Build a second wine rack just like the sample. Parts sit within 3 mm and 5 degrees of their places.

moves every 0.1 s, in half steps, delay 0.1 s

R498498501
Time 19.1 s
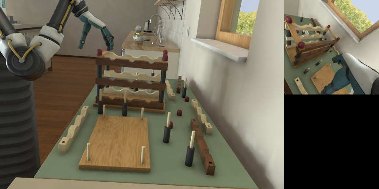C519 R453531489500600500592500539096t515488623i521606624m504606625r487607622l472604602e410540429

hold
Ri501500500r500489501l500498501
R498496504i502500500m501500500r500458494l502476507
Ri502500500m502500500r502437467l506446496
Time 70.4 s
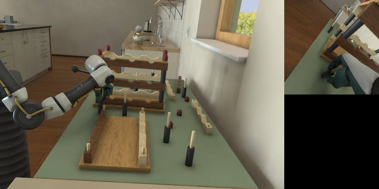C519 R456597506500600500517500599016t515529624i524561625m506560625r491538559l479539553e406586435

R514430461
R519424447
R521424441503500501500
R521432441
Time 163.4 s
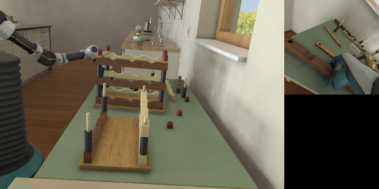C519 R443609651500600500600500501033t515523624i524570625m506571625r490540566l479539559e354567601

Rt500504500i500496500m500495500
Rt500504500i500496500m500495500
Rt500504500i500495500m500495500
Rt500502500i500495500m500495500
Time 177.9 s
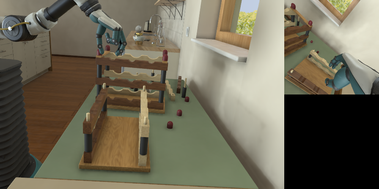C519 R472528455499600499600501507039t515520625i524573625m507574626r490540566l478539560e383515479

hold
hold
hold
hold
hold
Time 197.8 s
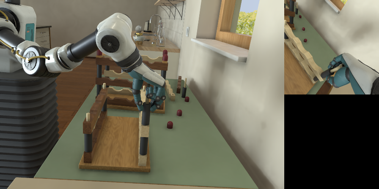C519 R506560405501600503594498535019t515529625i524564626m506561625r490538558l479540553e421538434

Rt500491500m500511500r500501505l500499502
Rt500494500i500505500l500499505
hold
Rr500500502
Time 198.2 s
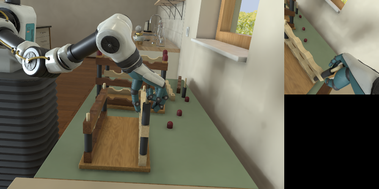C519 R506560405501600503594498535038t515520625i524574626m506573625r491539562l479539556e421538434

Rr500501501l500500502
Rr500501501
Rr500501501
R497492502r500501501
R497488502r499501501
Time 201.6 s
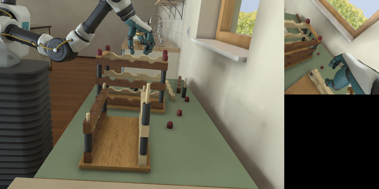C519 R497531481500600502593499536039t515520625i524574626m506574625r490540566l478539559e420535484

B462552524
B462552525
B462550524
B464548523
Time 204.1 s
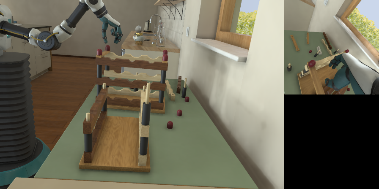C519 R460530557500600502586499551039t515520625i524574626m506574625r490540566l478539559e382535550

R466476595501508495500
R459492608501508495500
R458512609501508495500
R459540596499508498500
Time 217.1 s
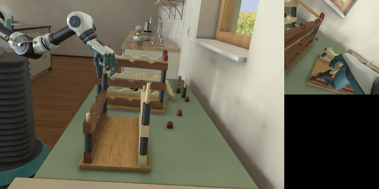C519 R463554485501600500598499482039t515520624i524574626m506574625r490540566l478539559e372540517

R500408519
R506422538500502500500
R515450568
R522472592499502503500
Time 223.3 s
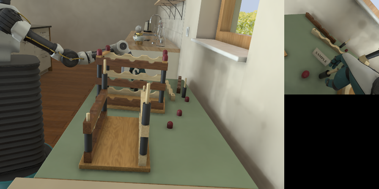C519 R497593601500600500600500501039t515520624i524574626m506574625r490540566l478539559e398561575

R497516502
R498508501
hold
hold
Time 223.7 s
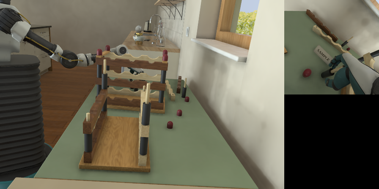C519 R496598602500600500600500501039t515520624i524574626m506574625r490540566l478539559e397562575

hold
Rt500505500i500494500m500495500
hold
Rt500505500i500494500m500495500
Rt500505500i500494500m500495500
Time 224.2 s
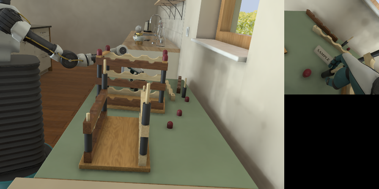C519 R497598601500600500600500501030t515524624i524569626m506569625r490540566l478539559e397562575

Rt500504500i500494500m500495500
Rt500505500i500494500m500495500
Rt500505500i500494500m500495500
Rt500500499i500499500m500495500
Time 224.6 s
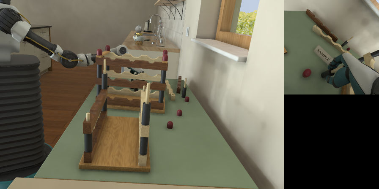C519 R497598601500600500600500501019t515528625i524562626m506564626r490540566l478539559e397562575

Rt500504499i499497499m500498499
Rt501512497i499494498m500497498r500500498l501501499
Rt501515496i499493497m500496497r500500497l501501497
Ri499493498r500500497
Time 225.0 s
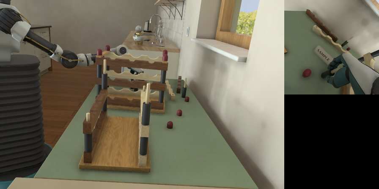C519 R497598601500600500600500501017t515529624i524561626m506562625r490540565l479539559e397562575

Rm500494498r500500497l501500497
Ri498492498m500493498r500500497
Rt502513497r500500497l500500498
Rr500500497l500500498
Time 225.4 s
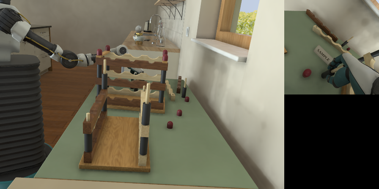C519 R497598601500600500600500501017t515530624i524561626m506562625r490540561l479539555e397562575

Rt502514496l500500498
Rr500498499
hold
Rl500501499
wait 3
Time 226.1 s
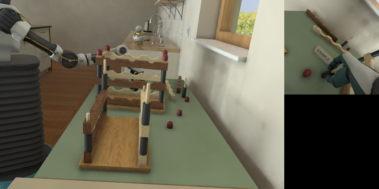C519 R497598601500600500600500501016t515530624i524561626m506562625r490538559l479540552e397562575

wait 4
R497474499
R498448497
R502414492500502500500
R505396485
R509380476500502500500
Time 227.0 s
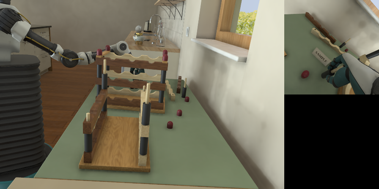C519 R497591601500600500600500500016t515530624i524561626m506562625r490538559l479540552e398560575

R509378472500502500500
R508378470
R505378469499504498500
R502380464499504498500
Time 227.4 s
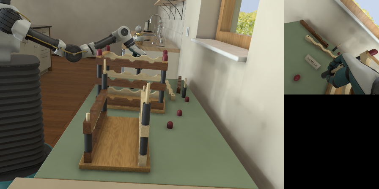C519 R499568596500600501600500499016t515530624i524561626m506562625r490538559l479540552e404551574

R502382460499504498500
R503384454502506499500
R504386451502506499500
R504390444502508499500
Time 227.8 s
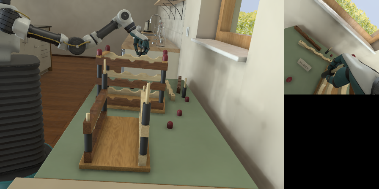C519 R500546588501600501600499496016t515530624i524561626m506562625r490538559l479540552e409540573

R506398436502508499500
R508420416502510499500
R510446399500510500500
R509470385500510500500
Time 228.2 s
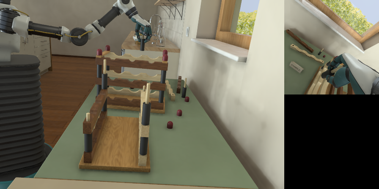C519 R502527576502600502600498490016t515530624i524561626m506562625r490538559l479540552e414528568

R508482381498510501500
R507488379498510501500
R506490380498510501500
R502496382498508501500
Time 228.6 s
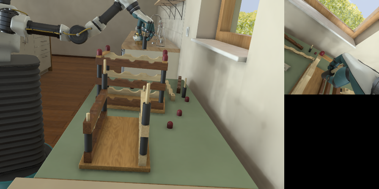C519 R504524553501600501599499484016t515530624i524561626m506562625r490538559l479540552e418525555

R501500381498508501500
R501508381499510498500
R500514382499510498500
R499526384500510500500
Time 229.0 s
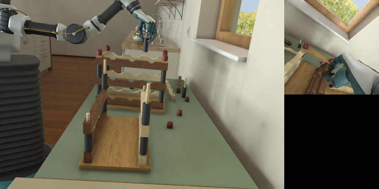C519 R506524529501600501597499478016t515530624i524561626m506562625r490538559l479540552e418524542

R498536387498510501500
R498544392498510501500
R498550394497508499500
R496552403499508498500
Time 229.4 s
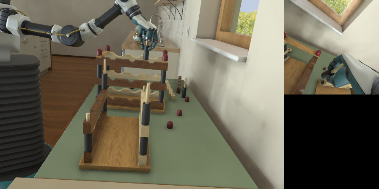C519 R506531507500600500596500471016t515530624i524561626m506562625r490538559l479540552e417526529

R494552415499508498500
R493544434500506500500
R494536450500504500500
R494524471
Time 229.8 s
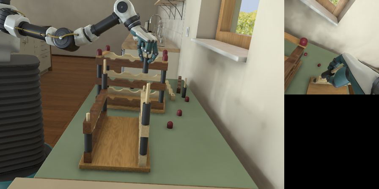C519 R506542490500600500594500467016t515530624i524561626m506562625r490538559l479540552e414529519

R494512482
R494504494
hold
hold
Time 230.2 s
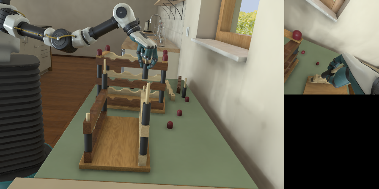C519 R506546485500600500594500466016t515530624i524561626m506562625r490538559l479540552e413530516

hold
hold
hold
hold
R495496503
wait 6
R494506501
R494518501501500497500
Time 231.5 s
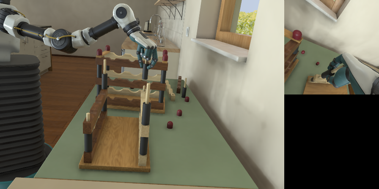C519 R506546486500600500594500466016t515530624i524561626m506562625r490538559l479540552e413530516

R494526501
R493526500
R494520501502500499500
R496514500
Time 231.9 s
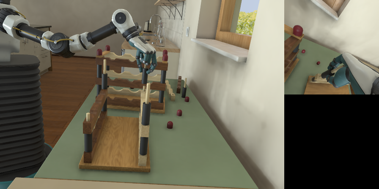C519 R506551485501600500594499466016t515530624i524561626m506562625r490538559l479540552e411535513

R497510502
R496510500
R496514500
R496518500
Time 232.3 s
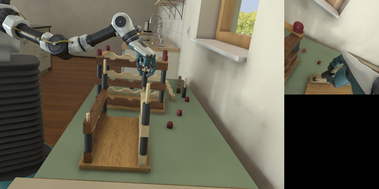C519 R506555485502600501594499466016t515530624i524561626m506562625r490538559l479540552e410537512

R495518503
R494516501
R496510500
R496506500
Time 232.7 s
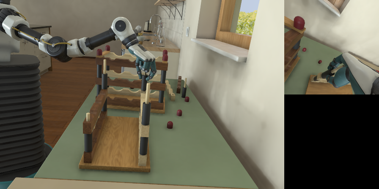C519 R506559485502600501594499466016t515530624i524561626m506562625r490538559l479540552e409539511

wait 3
Rt501507498i499496499m500497499
Rt501500500i500499500m500499500
Rt500498500i500502500m500502500
Rt500496500i500504500m500504500
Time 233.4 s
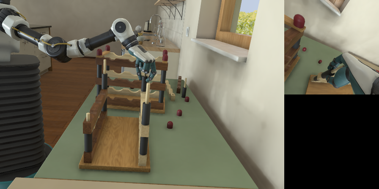C519 R506559485502600501594499466019t515528625i524561626m506563626r490538559l479540552e408539511

Rt500491499i500513499m500511499r500500502l500500502
Rt500491500m500511500l500499504
Rt500495500m500506500r500501505l500499503
Ri500502500r500501503
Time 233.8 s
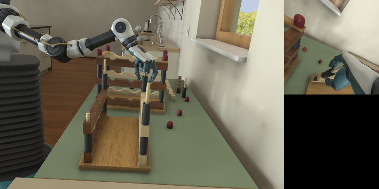C519 R506560486501600501594499466039t515520624i524573625m506574625r490538561l478540555e408539511

R496496500l500500502
Ri500499500r500501502
R496494500
R496488500l500500502
R494476501r500501501
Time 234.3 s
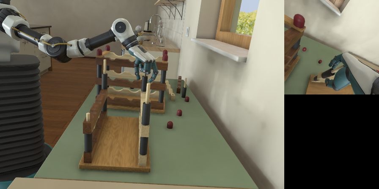C519 R506559485502600501594499466039t515520624i524574625m506574625r490540565l478540557e408539511

R495460503
R497436502r500500501l501500501
R497406502
R492392502500508500500
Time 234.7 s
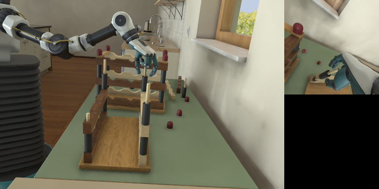C519 R506551485502600501594499466039t515520624i524574625m506574625r491540566l479539559e410536512

R487394501500520500500
R479410501499532503500
R477422500500538504500
R472434500500540504500
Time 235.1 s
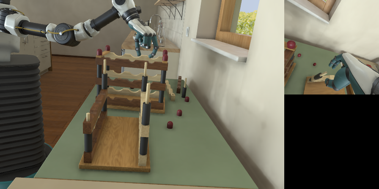C519 R504532485501600501588500453039t515520624i524574625m506574625r491540566l479539559e415523519

R472440500500538504500
R473452502500530504500
R478462502500524504500
R482474501499516503500
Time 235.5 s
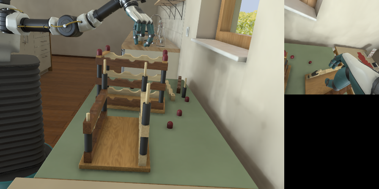C519 R499522485498600502575503434039t515520624i524574625m506574625r491540566l479539559e417514525

hold
R494494501500502500500
hold
hold
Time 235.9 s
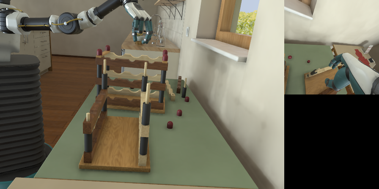C519 R498520485497600502571503430039t515520624i524574625m506574625r491540566l479539559e417511527

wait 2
B501500501
B505500503
B512501505
B518502508
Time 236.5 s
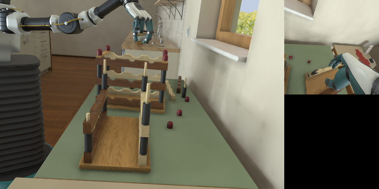C519 R499520487497600502571503430039t515520624i524574625m506574625r491540566l479539559e418511528

B524502511
B529502513
B534503515
B538504518
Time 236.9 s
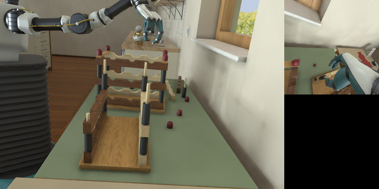C519 R512520500497600502574503433039t515520624i524574625m506574625r491540566l479539559e427510537

B541504520
B544504521
B547504521
B548504522
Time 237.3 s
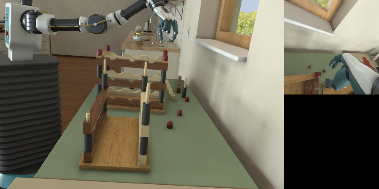C519 R531520523497600502578503437039t515520624i524574625m506574625r491540566l479539559e444510554

B548505522
B548505522
B546505522
B545504521
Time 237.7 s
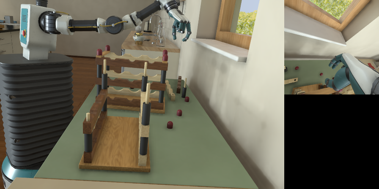C519 R550520551497600501582503442039t515520624i524574625m506574625r491540566l479539559e461511575

B541504519
B538503518
B534503516
B529502514
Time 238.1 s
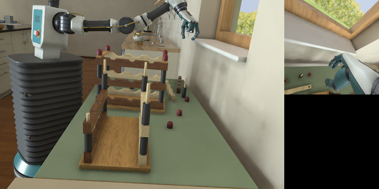C519 R565520575497600501585503447039t515520624i524574625m506574625r491540566l479539559e476511595

B524502511
B518502508
B512501505
B506500503
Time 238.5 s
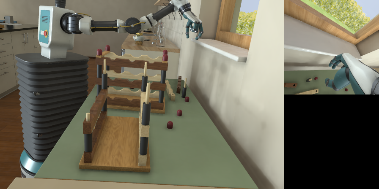C519 R573520588497600501586503450039t515520624i524574625m506574625r491540566l479539559e484511607

hold
hold
hold
hold
